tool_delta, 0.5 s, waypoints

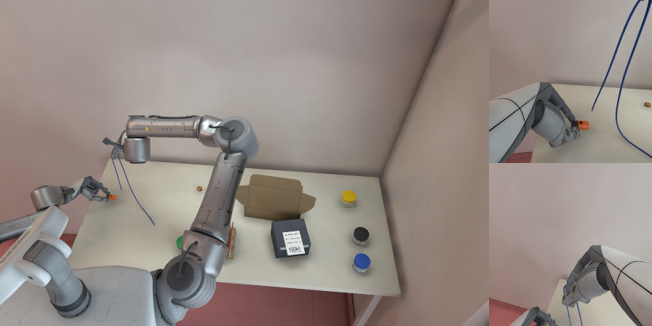R -437 1016 976, -64 76 10, 12 -3 99, 0, tips 19 44 122, 20 56 123, 7 48 67, -11 47 60. L -514 1233 953, 69 72 6, 6 2 -100, 5, tips 16 -34 134, 17 -63 136, 7 -48 72, -11 -44 64. Base. Camera 2061, 1 74 68, 100 -2 0

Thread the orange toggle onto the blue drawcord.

R500500500t501507497i501494497m500500500r500500500 L524482537512520489495t500493498i501507498m500500500r500500500 B500500500
